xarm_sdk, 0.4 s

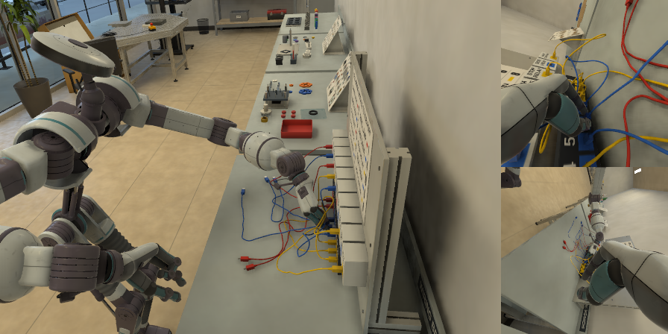R 535 -566 1143, 64 4 -76, 1 100 6, 8, tips 21 38 153, 23 79 155, 8 54 93. L 892 -24 911, 62 -6 -78, -7 99 -12, 1, tips 21 -43 153, 24 -73 155, 9 -56 78. Base. Camera 837 -1181 1830, -15 85 -50, 99 14 -6
right.set_servo_cartesian([534.9, -565.8, 1142.6, 175.7, 40.0, 176.7])
right.set_gripper_position(58)
right.move_thumb(21.0, 37.8, 153.5)
right.move_index(23.2, 78.7, 155.1)
right.move_middle(8.4, 53.9, 93.1)
left.set_servo_cartesian([891.5, -23.9, 911.2, -171.0, 37.9, -170.6])
left.set_gripper_position(5)
left.move_thumb(20.6, -43.3, 152.7)
left.move_index(24.1, -72.5, 154.5)
left.move_middle(8.9, -56.2, 78.3)
base.move(0.0, 0.0, 0.0)

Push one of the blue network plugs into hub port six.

right.set_servo_cartesian([535.2, -565.8, 1142.5, 175.7, 40.0, 176.7])
right.set_gripper_position(62)
right.move_thumb(21.1, 37.6, 153.5)
right.move_index(23.4, 78.6, 155.0)
right.move_middle(8.3, 54.2, 92.7)
left.set_servo_cartesian([896.9, -24.6, 909.6, -171.1, 37.8, -170.6])
left.set_gripper_position(0)
left.move_thumb(23.6, -64.3, 145.6)
left.move_index(28.0, -51.6, 146.5)
left.move_middle(8.9, -56.2, 78.4)
base.move(0.0, 0.1, 0.0)
